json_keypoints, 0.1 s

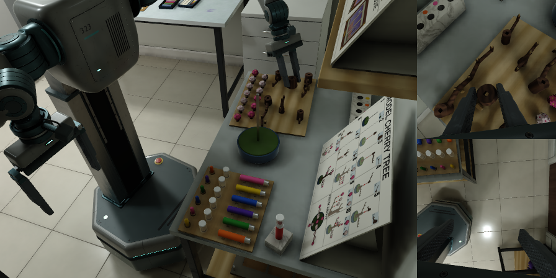R 382 -398 288, 0 0 -100, 0 -100 0, 128. L 544 442 66, 38 -20 -90, -47 -88 0, 40. Camera 950 -576 868, -46 54 -71, 82 55 -11
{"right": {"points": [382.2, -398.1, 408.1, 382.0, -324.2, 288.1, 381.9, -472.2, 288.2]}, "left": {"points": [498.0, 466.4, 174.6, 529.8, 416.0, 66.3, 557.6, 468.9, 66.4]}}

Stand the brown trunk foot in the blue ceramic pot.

{"right": {"points": [382.3, -398.4, 407.9, 382.2, -324.5, 287.9, 382.2, -472.5, 288.0]}, "left": {"points": [504.2, 429.1, 220.6, 537.9, 382.7, 112.3, 561.6, 426.7, 112.3]}}
